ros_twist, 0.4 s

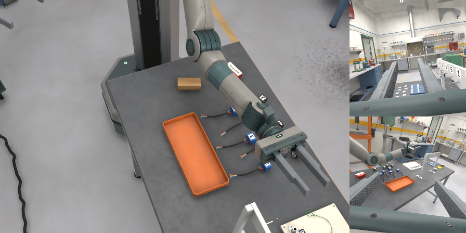R 594 -56 429, 6 97 -22, 100 -4 8, 128. L 752 860 336, 67 71 21, 73 -68 0, 46. Camera 1205 690 1181, -50 -22 -84, -40 92 0

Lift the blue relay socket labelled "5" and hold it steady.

right_twist: {linear: {x: -0.001, y: 0.001, z: 0.000}, angular: {x: 0.00, y: 0.00, z: 0.00}}
right_gripper: {position: 0.128}
left_twist: {linear: {x: -0.101, y: 0.026, z: -0.089}, angular: {x: -0.28, y: 0.18, z: 0.62}}
left_gripper: {position: 0.046}
